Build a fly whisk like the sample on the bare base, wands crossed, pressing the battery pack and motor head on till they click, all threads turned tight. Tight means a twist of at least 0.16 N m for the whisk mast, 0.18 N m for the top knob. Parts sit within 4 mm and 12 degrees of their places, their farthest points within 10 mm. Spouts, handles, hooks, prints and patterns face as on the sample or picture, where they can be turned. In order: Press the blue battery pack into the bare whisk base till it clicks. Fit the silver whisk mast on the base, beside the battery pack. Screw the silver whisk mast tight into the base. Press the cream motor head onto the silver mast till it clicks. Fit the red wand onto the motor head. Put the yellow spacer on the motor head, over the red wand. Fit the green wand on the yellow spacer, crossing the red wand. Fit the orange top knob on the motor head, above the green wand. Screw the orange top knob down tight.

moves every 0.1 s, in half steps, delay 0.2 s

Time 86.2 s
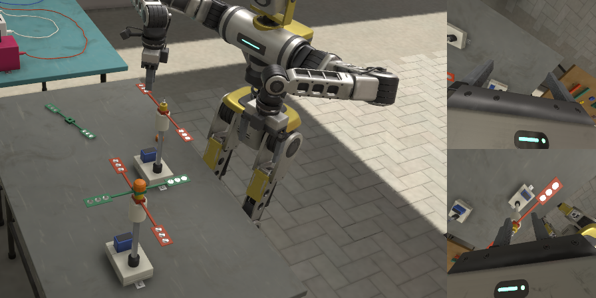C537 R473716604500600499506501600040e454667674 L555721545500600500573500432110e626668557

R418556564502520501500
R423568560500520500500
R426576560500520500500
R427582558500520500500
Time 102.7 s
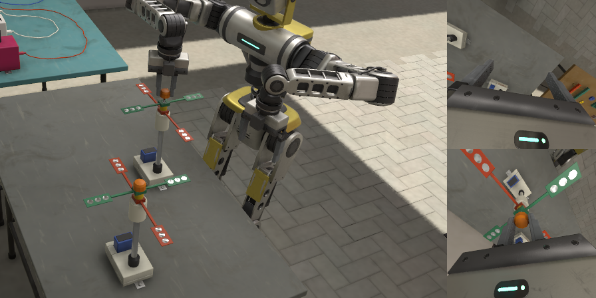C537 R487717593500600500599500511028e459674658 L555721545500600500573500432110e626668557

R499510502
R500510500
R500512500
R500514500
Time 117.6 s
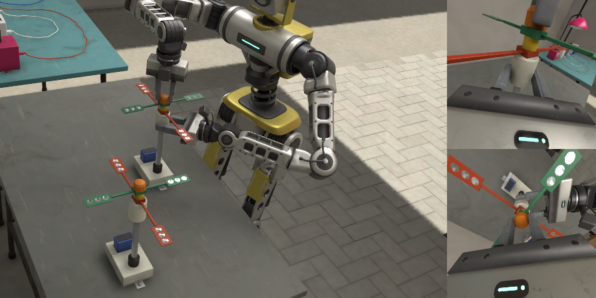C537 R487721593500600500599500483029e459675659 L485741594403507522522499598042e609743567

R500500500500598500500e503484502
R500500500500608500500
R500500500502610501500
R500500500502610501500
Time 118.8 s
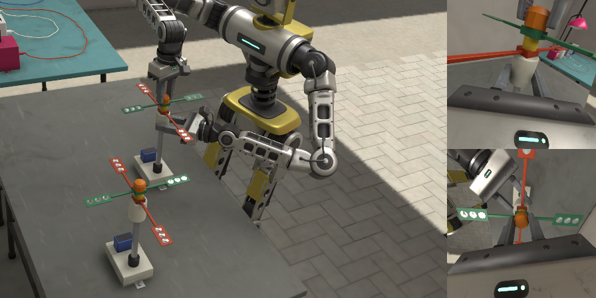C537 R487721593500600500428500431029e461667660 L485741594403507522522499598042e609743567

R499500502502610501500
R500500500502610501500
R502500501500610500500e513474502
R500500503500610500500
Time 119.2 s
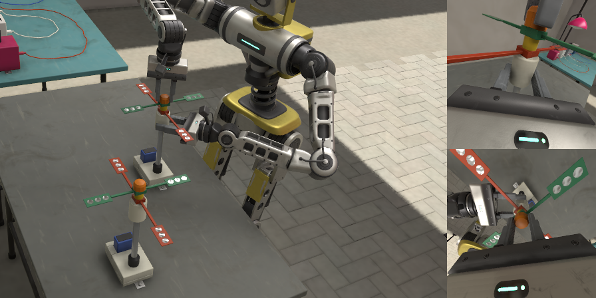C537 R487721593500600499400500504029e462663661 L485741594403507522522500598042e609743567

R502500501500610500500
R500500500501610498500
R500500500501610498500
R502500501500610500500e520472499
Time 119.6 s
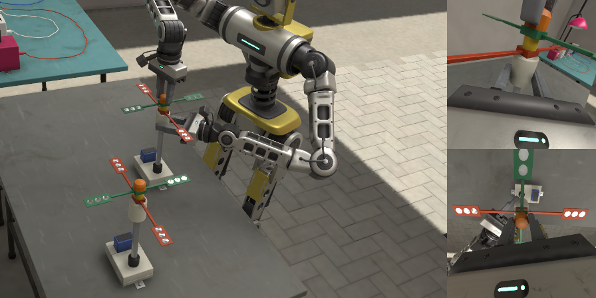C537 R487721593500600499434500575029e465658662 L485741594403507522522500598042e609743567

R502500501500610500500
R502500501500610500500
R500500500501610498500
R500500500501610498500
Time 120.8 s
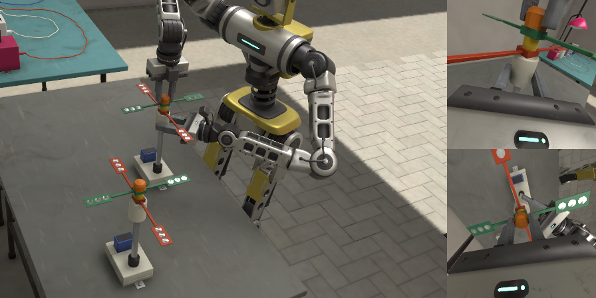C537 R487721593500600500589500546029e475646662 L485741594403507522522500598042e609743567

R500500500500454500500
R500500500500426500500e487512498
R500500500500406500500
R500500500500396500500
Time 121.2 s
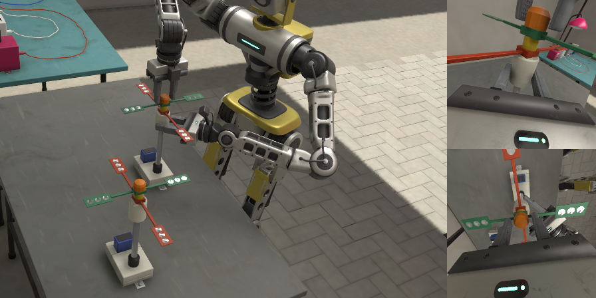C537 R487721593500600500576500565042e474647662 L485741594403507522522500598042e609743567

R500502500500396500500
R498500499500396500500
R500500500500394500500
R500500500500394500500
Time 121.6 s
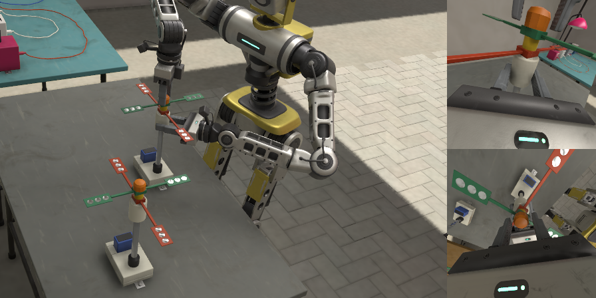C537 R487721593500600500512500599042e470651662 L485741594403507522522500598042e609743567

R500500500500394500500
R500500500500396500500
R500500500499396502500e490516500
R500500500500394500500
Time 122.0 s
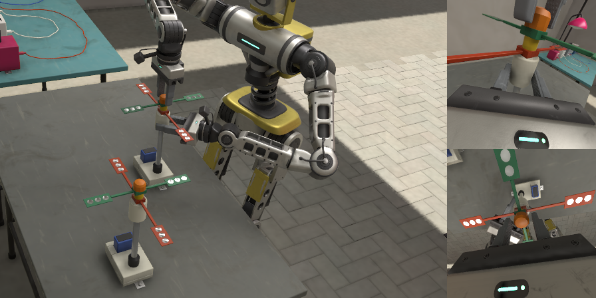C537 R487721593500600500431500573042e465658661 L485741594403507522522500598042e609743567

R500500500500394500500
R498502499500394500500
R500500500500394500500
R500500500500396500500e493514500
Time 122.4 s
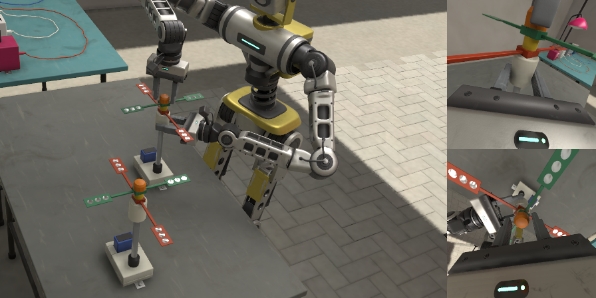C537 R487721593500600500401500514042e463661661 L485741594403507522522499598042e609743567

R500500500500396500500
R502500501500394500500
R500500500500394500500
R500500500500394500500
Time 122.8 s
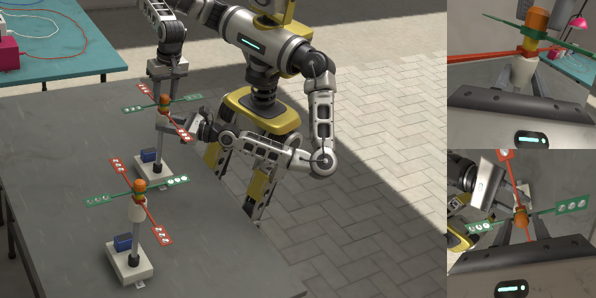C537 R487721593500600500420500441042e461665661 L485741594403507522522500598042e609743567

R500500500500396500500
R500500500500396500500e497512498
R500500500500394500500
R500500500500394500500
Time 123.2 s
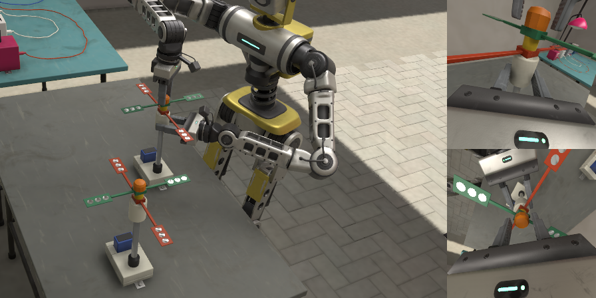C537 R487721593500600500484500401042e460669660 L485741594403507522522499598042e609743567

R500500500500398500500
R500502500500416500500
R500500500500438500500
R500500500500466500500
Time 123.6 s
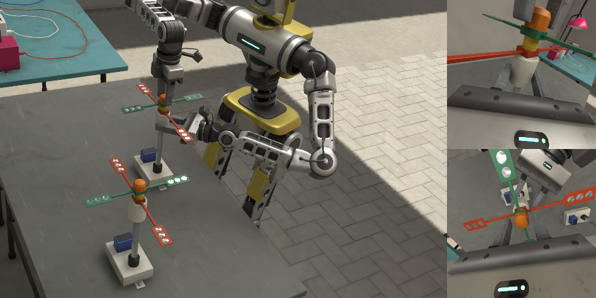C537 R487721593500600499555500417042e459672660 L485741594403507522522499598042e609743567

hold
hold
R500500500502502501460
R500500500502500501460
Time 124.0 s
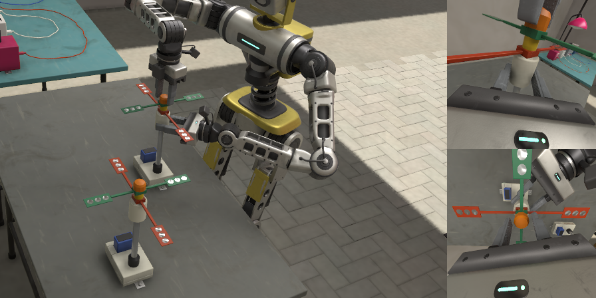C537 R487721593500600500572500430042e459674659 L485741594403507522522499598042e609743567

R500500500500500500470
hold
hold
hold
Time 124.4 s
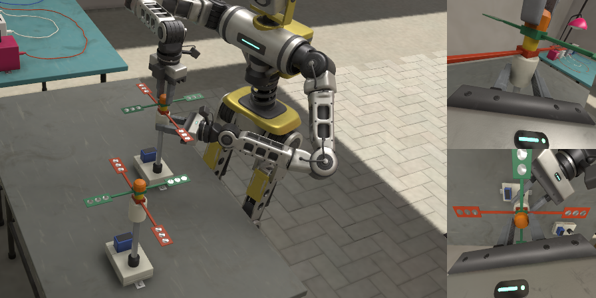C537 R487721593500600500571500430029e459674659 L485741594403507522522499598042e609743567

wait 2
R500500500500520500500e503492500
R500500500500546500500
R500500500500572500500
R500500500500590500500
R500500500500598500500
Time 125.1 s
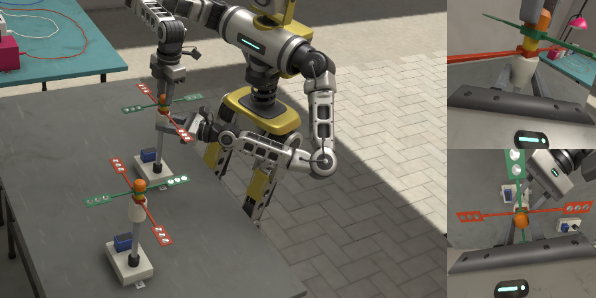C537 R487721593500600500560500420029e459673659 L485741594403507522522499598042e609743567

R500500500500602500500e505480503
R500500500500602500500
R500500500500604500500
R499500502500604500500
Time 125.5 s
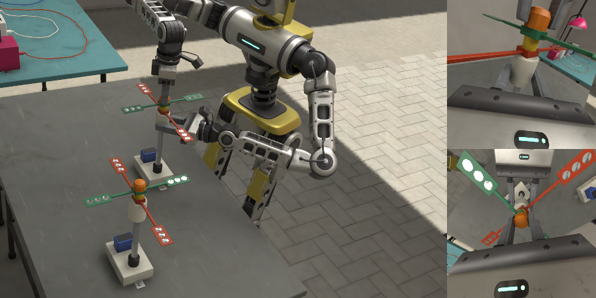C537 R487721593500600500486500401029e460669660 L485741594403507522522499597042e609742567

R499500502500602500500
R499500502500588500500
R500500500500566500500
R500500500502538501500e507488500
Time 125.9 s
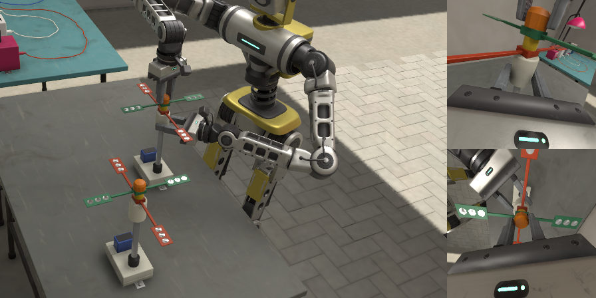C537 R487721593500600500431500427029e461667661 L485741594403507524524500597042e608741566

L498500499500494500500
hold
R499500502500506500500
hold
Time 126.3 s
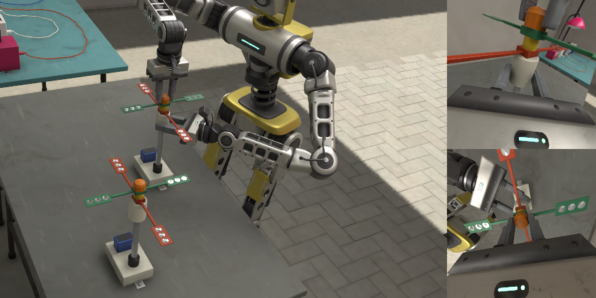C537 R487721593500600500414500450028e462665661 L485741594403507524524500597042e608741566

R500500500500504500519
hold
hold
hold
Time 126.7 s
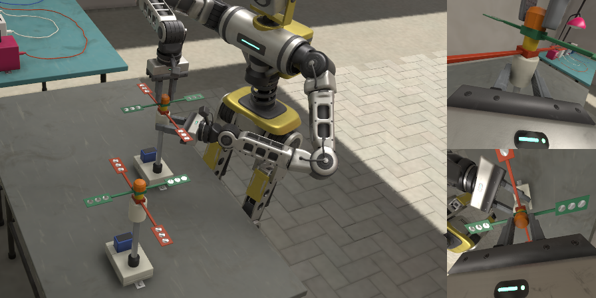C537 R487721593500600500413500450045e462665661 L485741594403507523523500597042e608742566

R500500500500502500500
hold
hold
L500500500500502500500
L500500500500504500500
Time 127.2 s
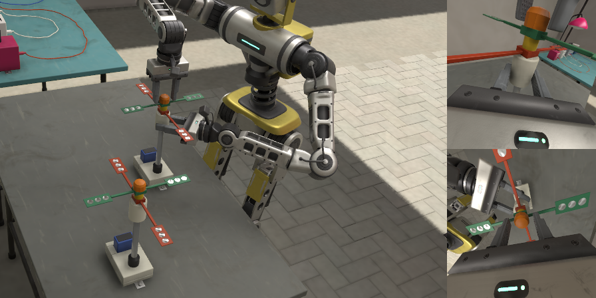C537 R487721593500600500412500452047e462665661 L485741594403507522522500598042e609743568

L500500500500506500500
hold
hold
L500500500500502500500
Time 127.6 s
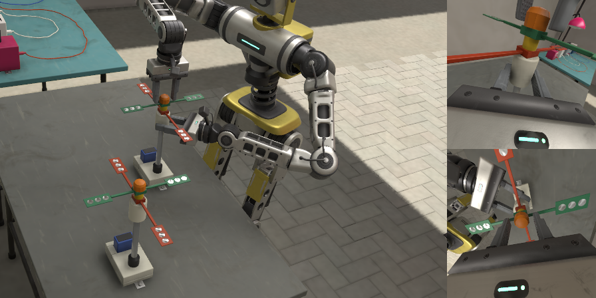C537 R487721593500600500412500452047e462665661 L485741594403507524524500597042e608741566

hold
hold
R500498500 L500500500500502500521
R500494500
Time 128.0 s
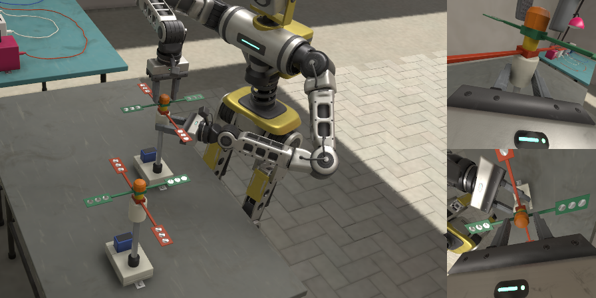C537 R487721593500600500412500452047e462665661 L485741594403507525525499597042e608740565

R500484500 L503500500
R499472502 L506500499
R497462505 L517498497
R492460511 L528498495
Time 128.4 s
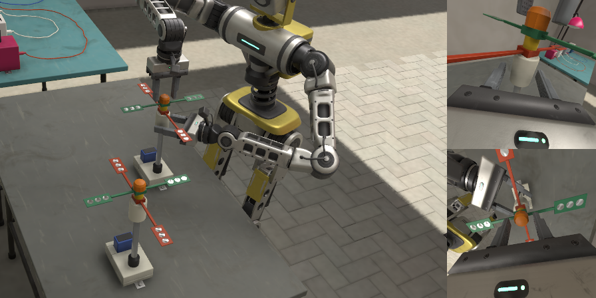C537 R487719593500600500412500452047e462664661 L485742594404507525525499597063e608739564

R484466526 L543498489
R477474540 L553496484
R469484551 L562496478
R465494556 L567498471
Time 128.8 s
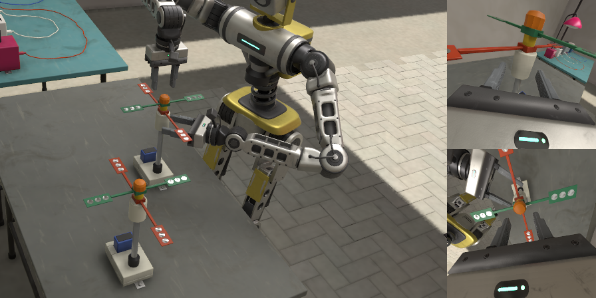C537 R485711597500600500412500452047e461661664 L492741592404507525525500597063e614736563

R470498550 L567498464
R478500538 L561500462
R485500524 L550500467
R492500511 L539500476
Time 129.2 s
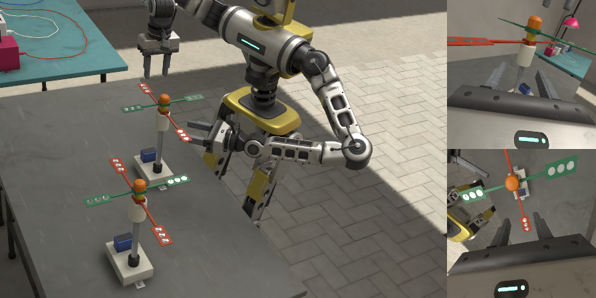C537 R478710609500600500412500452047e455662677 L508741584403507525525499597063e630719559

L525500486
R500500500 L513500492
hold
hold
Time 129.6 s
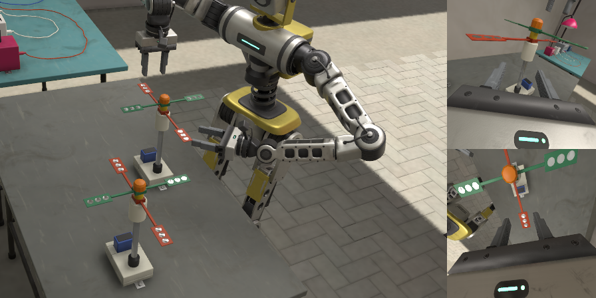C537 R477710610500600500412500452047e455662679 L514740581404507525525499597063e634713559

hold
hold
hold
hold
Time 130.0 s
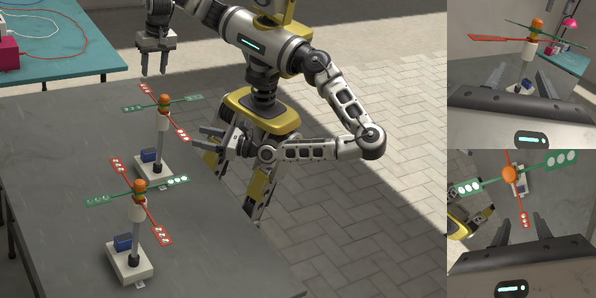C537 R477710610500600500412500452047e455662679 L514740581404507525525499597063e634712559

hold
hold
hold
hold
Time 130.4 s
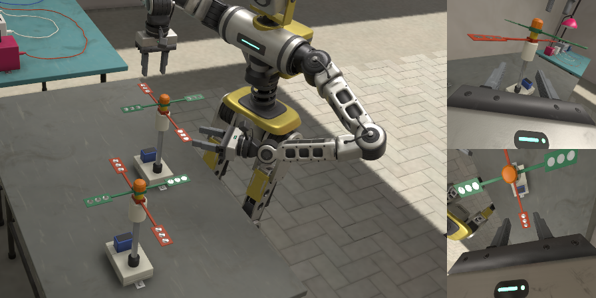C537 R477710610500600500412500452047e455662679 L514740581404507525525499597063e634712559

done
